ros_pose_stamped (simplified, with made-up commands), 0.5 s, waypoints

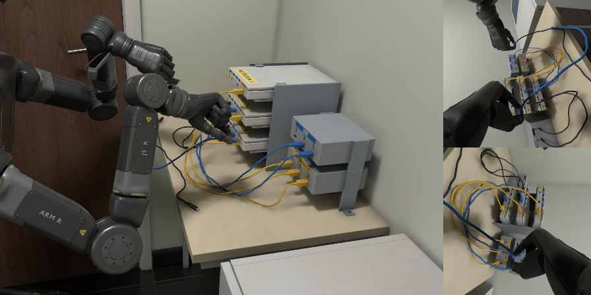R 589 -113 182, 69 -38 -62, 53 84 7, 3, tips 12 34 125, 17 58 127, 6 45 63, -10 43 56, -22 42 51. L 508 175 227, 72 33 -61, -47 88 -7, 3, tips 12 -33 125, 16 -58 127, 7 -45 63, -10 -43 57, -22 -41 51. Base. Camera 330 -893 576, 27 85 -46, 96 -28 4
right_pose: {position: {x: 0.5889, y: -0.1127, z: 0.1815}, orientation: {x: 0.265, y: 0.859, z: -0.092, w: 0.428}}
right_gripper: {position: 0.0027}
right_thumb: {thumb_x: 0.0116, thumb_y: 0.0337, thumb_z: 0.1247}
right_index: {index_x: 0.0171, index_y: 0.0580, index_z: 0.1267}
right_middle: {middle_x: 0.0063, middle_y: 0.0448, middle_z: 0.0630}
right_ring: {ring_x: -0.0099, ring_y: 0.0429, ring_z: 0.0564}
right_little: {little_x: -0.0220, little_y: 0.0421, little_z: 0.0512}
left_pose: {position: {x: 0.5077, y: 0.1747, z: 0.2267}, orientation: {x: -0.234, y: 0.867, z: 0.076, w: 0.434}}
left_gripper: {position: 0.0033}
left_thumb: {thumb_x: 0.0116, thumb_y: -0.0332, thumb_z: 0.1248}
left_index: {index_x: 0.0155, index_y: -0.0578, index_z: 0.1269}
left_middle: {middle_x: 0.0068, middle_y: -0.0452, middle_z: 0.0634}
left_ring: {ring_x: -0.0100, ring_y: -0.0427, ring_z: 0.0565}
left_little: {little_x: -0.0221, little_y: -0.0415, little_z: 0.0514}
base: {forward: 0.0000, left: 0.0000, turn_left: 0.000}

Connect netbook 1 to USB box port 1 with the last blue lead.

right_pose: {position: {x: 0.6808, y: -0.0818, z: 0.1665}, orientation: {x: 0.068, y: 0.900, z: 0.008, w: 0.431}}
right_gripper: {position: 0.0000}
right_thumb: {thumb_x: 0.0152, thumb_y: 0.0516, thumb_z: 0.1189}
right_index: {index_x: 0.0191, index_y: 0.0405, index_z: 0.1199}
right_middle: {middle_x: 0.0063, middle_y: 0.0447, middle_z: 0.0636}
right_ring: {ring_x: -0.0100, ring_y: 0.0431, ring_z: 0.0564}
right_little: {little_x: -0.0217, little_y: 0.0423, little_z: 0.0510}
left_pose: {position: {x: 0.5818, y: 0.1196, z: 0.2410}, orientation: {x: -0.041, y: 0.899, z: -0.026, w: 0.434}}
left_gripper: {position: 0.0000}
left_thumb: {thumb_x: 0.0149, thumb_y: -0.0514, thumb_z: 0.1189}
left_index: {index_x: 0.0185, index_y: -0.0383, index_z: 0.1201}
left_ring: {ring_x: -0.0101, ring_y: -0.0427, ring_z: 0.0564}
left_little: {little_x: -0.0219, little_y: -0.0422, little_z: 0.0509}
base: {forward: 0.0002, left: 0.0000, turn_left: 0.000}
